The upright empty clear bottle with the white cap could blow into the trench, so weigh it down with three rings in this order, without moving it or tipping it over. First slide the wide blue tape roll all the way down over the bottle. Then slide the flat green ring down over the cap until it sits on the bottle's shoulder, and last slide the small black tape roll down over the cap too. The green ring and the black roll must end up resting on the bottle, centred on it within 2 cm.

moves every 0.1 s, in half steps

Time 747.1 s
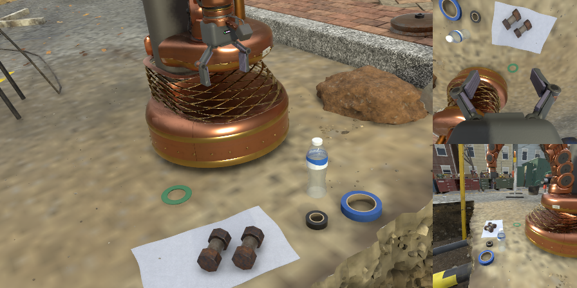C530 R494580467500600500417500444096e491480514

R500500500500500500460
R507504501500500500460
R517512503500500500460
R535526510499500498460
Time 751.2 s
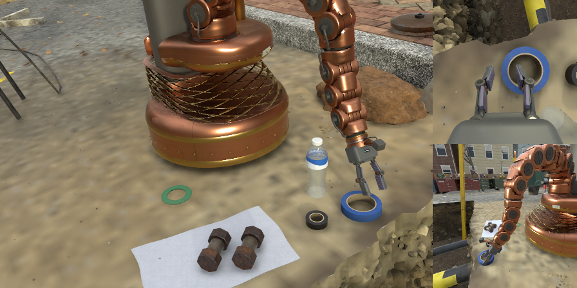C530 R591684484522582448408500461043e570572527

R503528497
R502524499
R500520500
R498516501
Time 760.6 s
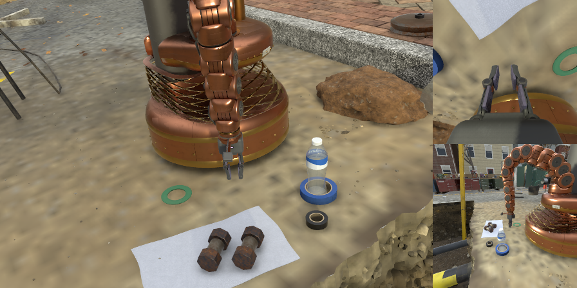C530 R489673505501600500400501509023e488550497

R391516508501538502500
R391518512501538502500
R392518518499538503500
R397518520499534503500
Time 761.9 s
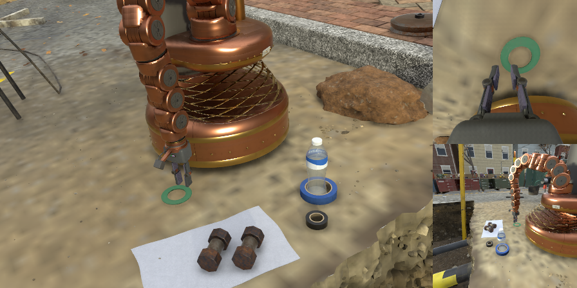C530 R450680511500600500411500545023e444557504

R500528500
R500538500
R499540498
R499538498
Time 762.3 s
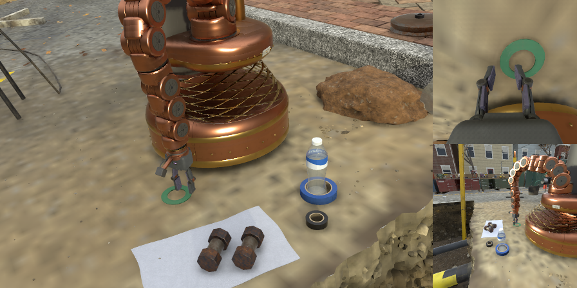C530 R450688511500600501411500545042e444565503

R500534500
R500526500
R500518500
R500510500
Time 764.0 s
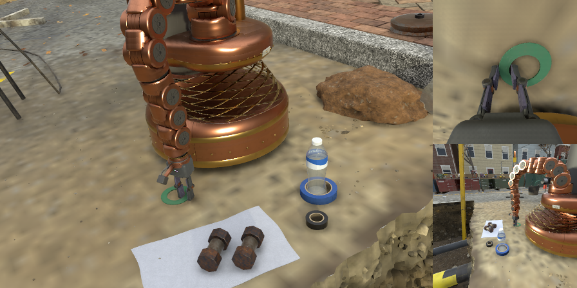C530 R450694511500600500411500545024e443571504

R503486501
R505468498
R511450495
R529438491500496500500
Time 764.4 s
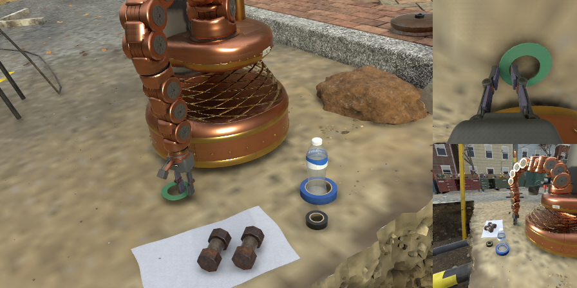C530 R451689511500600500411500545023e445564503

R552432485500488500500
R572432480502478499500
R582438478502470499500
R585444475500466500500
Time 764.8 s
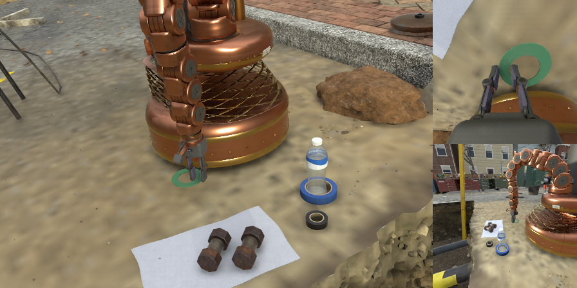C530 R465673507499600500405499532023e462550500

R588450476501462497500
R590452475501462497500
R591454478499462498500
R595456486500462500500
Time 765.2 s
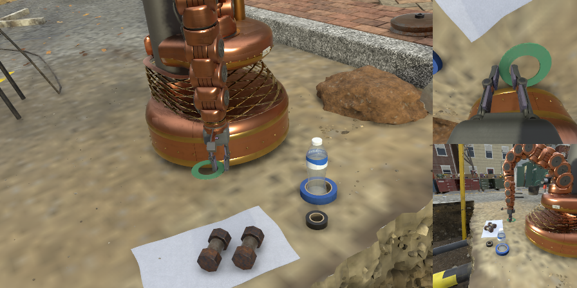C530 R484662502499600500400499505023e484538499

R594456488502462499500
R595456492501462497500
R597458500501462497500
R597460506501462497500
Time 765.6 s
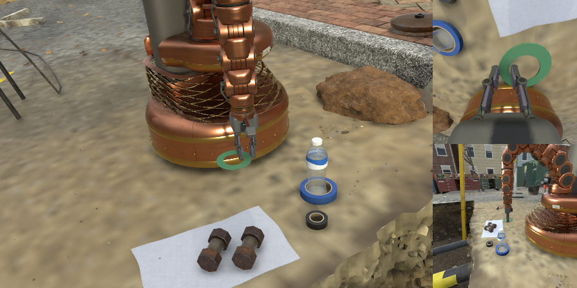C530 R505652501499600500403499477023e505529503

R596460509501462497500
R596462513502464499500
R597464520500462500500
R596466522499462498500
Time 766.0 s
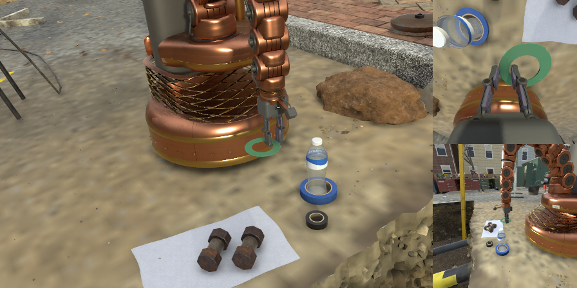C530 R525644504499600500413499451023e525521511

R596466527501462497500
R596466529502464499500e575470549
R598466532502466499500e575472554
R593468530501474497500e565474552
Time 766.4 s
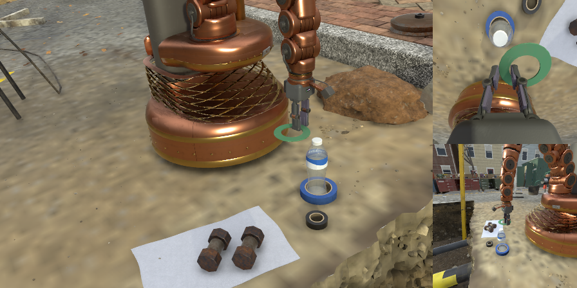C530 R546636510499600500429499430023e541514522

R580472527501484497500
R563480522501492497500
R542488514
R523494507
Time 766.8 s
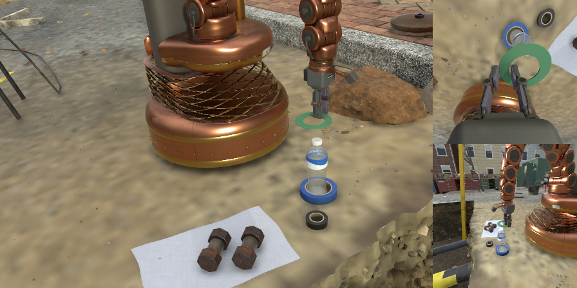C530 R559632515500600500434500425023e551511530

hold
R503500501
hold
hold
hold
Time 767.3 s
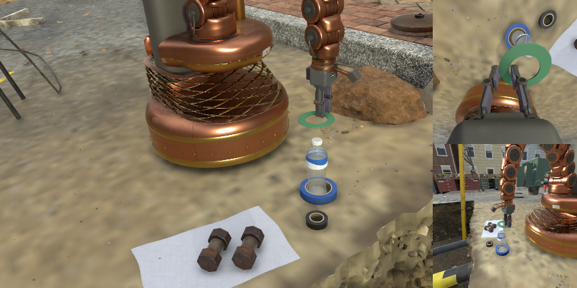C530 R560631515500600500434500425023e551511531

R501512493
R502524484
R500540476501500502500
R501548473
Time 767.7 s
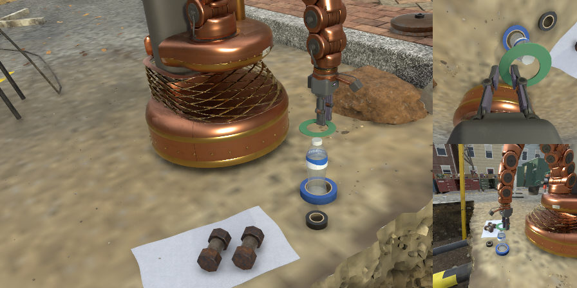C530 R561638511499600501434500425023e552516527

R501550482
R499546492
R499538498
R500530500
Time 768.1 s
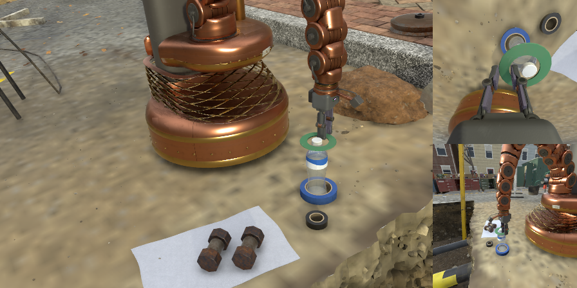C530 R561647510499600501434500425023e554525523

R500524500
R499518498
hold
R500502500
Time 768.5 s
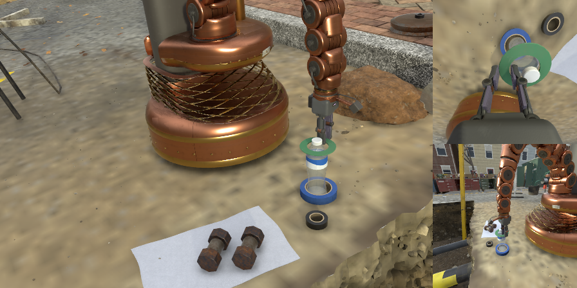C530 R561651509500600500434500425023e554529521

hold
hold
R502500499500500500510
R500500500500500500506
hold
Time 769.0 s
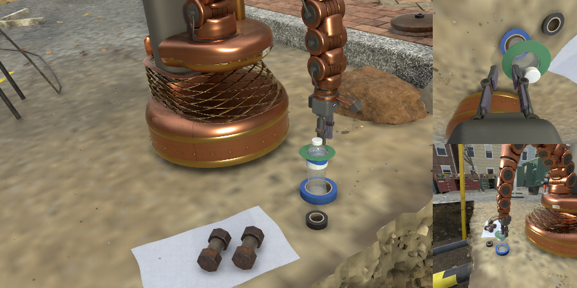C530 R561651510499600500434500425028e554529521

R500498500
hold
hold
hold
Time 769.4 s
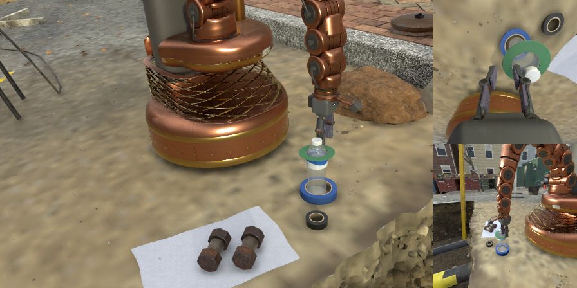C530 R561651510499600500434500425030e554529522

hold
hold
R500490500
R500480500
R500470500
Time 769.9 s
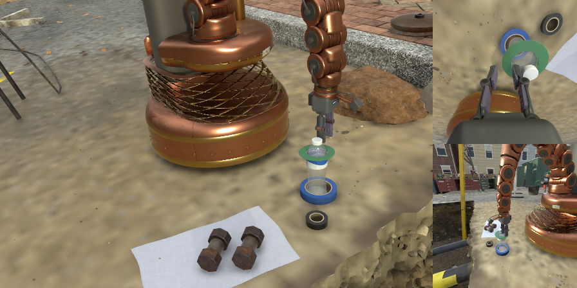C530 R561648510500600500434500425030e554527522

R499466498
R497460488
R492458473
R482464447501502502500
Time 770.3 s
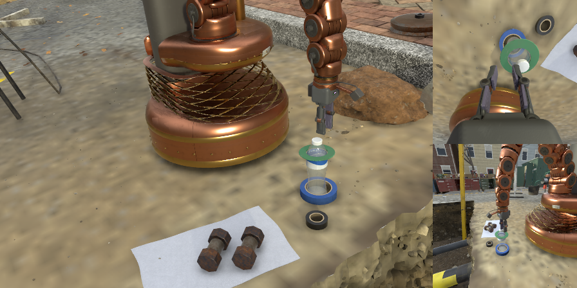C530 R560640507500600500434500425030e551519523

R474474424501504502500
R471490412500506500500
R468506416500508500500
R474532419499508498500
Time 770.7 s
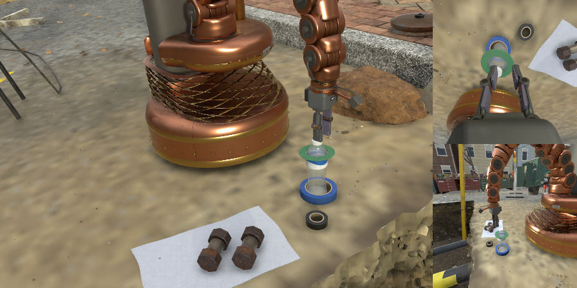C530 R554637489499600501431500427030e543520512

R475560430499508498500
R480580441497508499500
R483590453498510501500
R487596462497510499500
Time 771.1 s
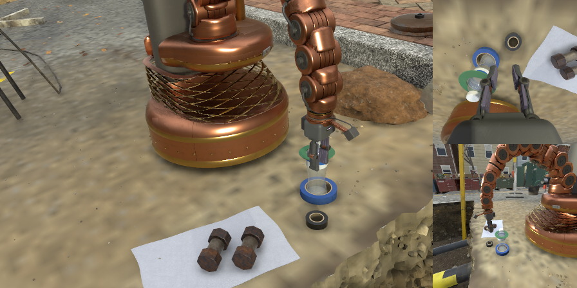C530 R549653475499600501427500432030e538536500

R489598470497508499500
R493586475
R495574485497502499500
R497550488497502499500
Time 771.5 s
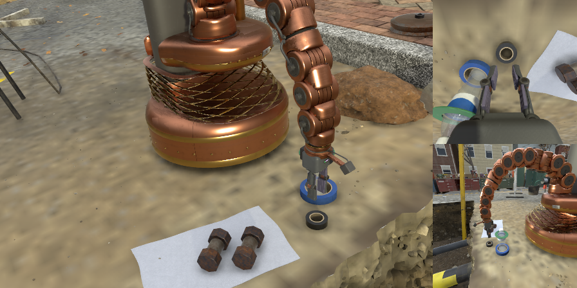C530 R547671470500600501424500435030e535555493

R498532495
R499514498
hold
hold
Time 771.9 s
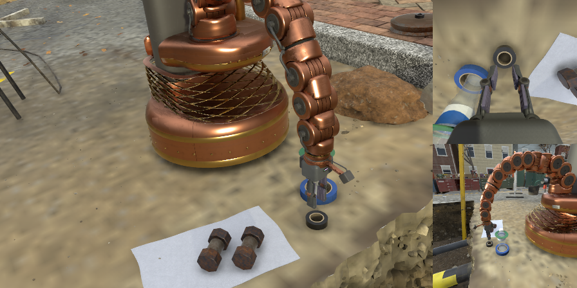C530 R547675469500600500423500436030e534559493

hold
hold
R501510502500500500540
R501522502500500500540
R501530502500500500540
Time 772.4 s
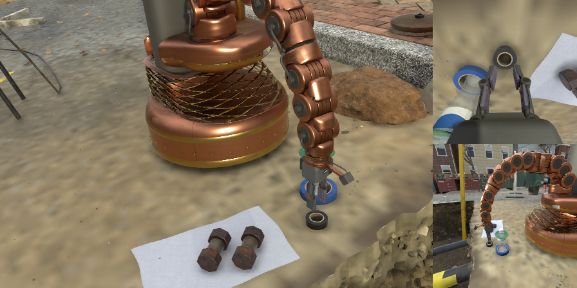C530 R547678469500600500424500436037e534561493

R500532500500500500540
R502532499499500498537
R501530497
R500530500
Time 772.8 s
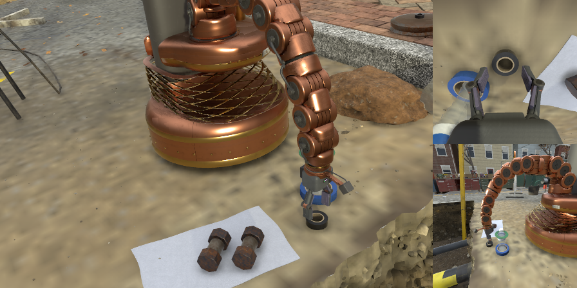C530 R547685469500600500423500436071e534568492

R499532503
R499530503
R500526500
R501520497
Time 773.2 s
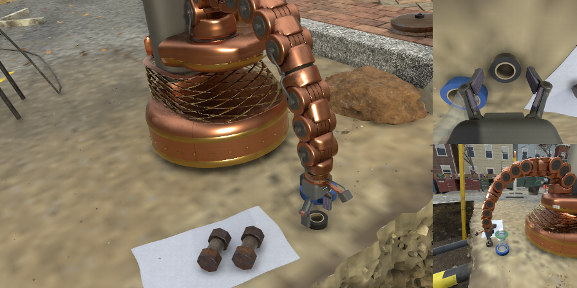C530 R547691469500600500424501436082e534574492

R500516500
R500510500
hold
hold
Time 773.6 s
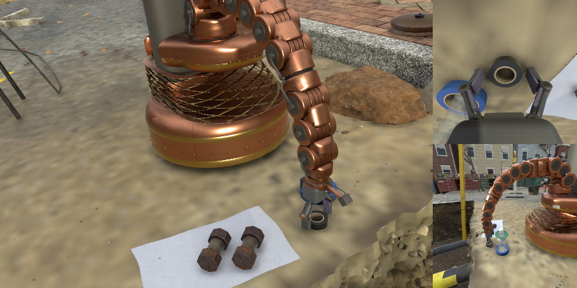C530 R547694469500600500424500436082e534577492

hold
R500500500500500500460
R500500500500500500460
R500500500500500500460
R500500500500500500460
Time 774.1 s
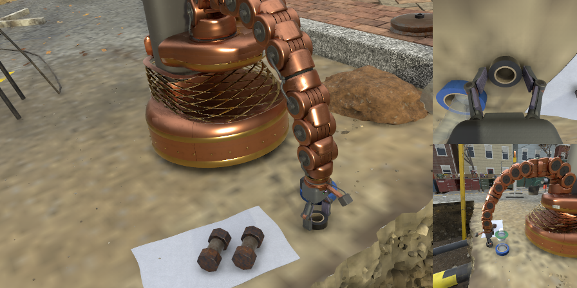C530 R547694469500600500424500436070e534577492

R500500500500500500460
R500500500500500500460
R500500500500500500490
R500500500500500500490
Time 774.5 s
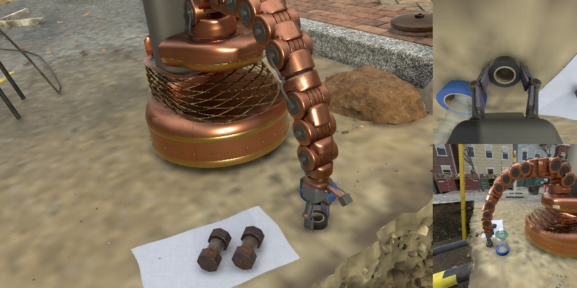C530 R547694469500600500424500436059e534577492

R500494500500500500490
R500484500
R500468500
R504452500
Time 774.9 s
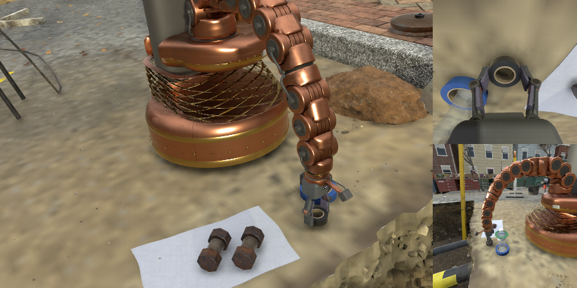C530 R547689469501600500424500436059e534573492

R513436501501494502500
R525426502501482502500
R537422503501472502500
R547420501502468499500
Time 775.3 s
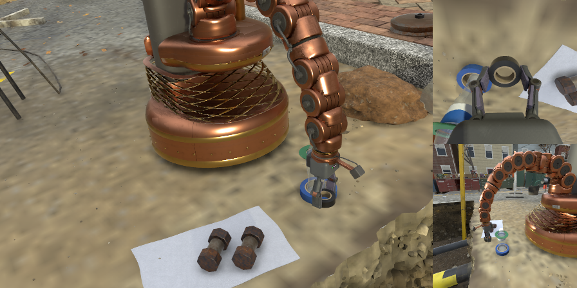C530 R553673469500600499434499425059e538558494

R551426505502466499500
R550426508502464499500
R540426519502464499500
R526426534500466500500
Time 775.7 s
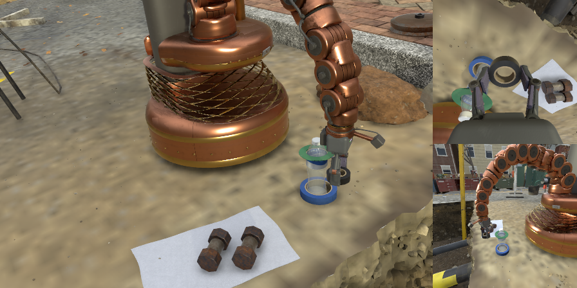C530 R562656473500600499456500410059e544545500

R511426543500466500500
R498432554503464501500
R488438556503470501500
R485448553503478501500
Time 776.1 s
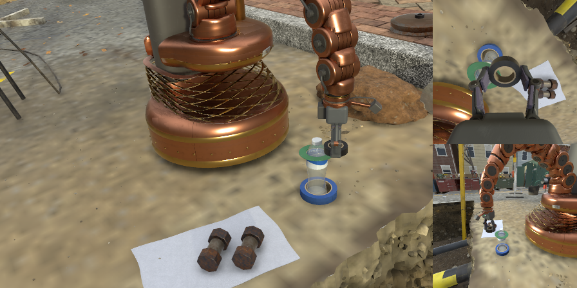C530 R561642484501600499477500403059e547528509

R484462542501488502500
R490476526501496502500
R492488517
hold
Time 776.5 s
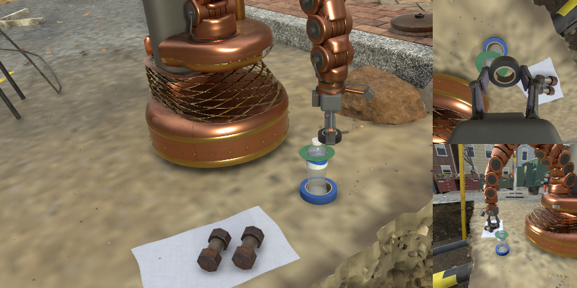C530 R559637489500600500481500402059e547521514

hold
R500498500
R500498500
hold
hold
